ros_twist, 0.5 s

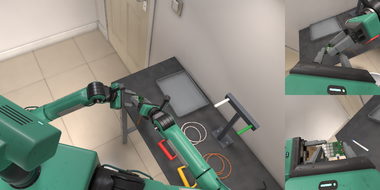R 562 -197 150, 65 67 -37, 39 -70 -59, 70. L 549 -168 161, 39 -68 -63, -92 -24 -31, 49. Camera -52 -297 1159, 54 8 -84, 21 -98 5

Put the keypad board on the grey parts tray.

right_twist: {linear: {x: 0.000, y: 0.000, z: 0.000}, angular: {x: 0.00, y: 0.00, z: 0.00}}
right_gripper: {position: 0.059}
left_twist: {linear: {x: 0.001, y: -0.001, z: 0.001}, angular: {x: -0.01, y: 0.00, z: 0.00}}
left_gripper: {position: 0.070}
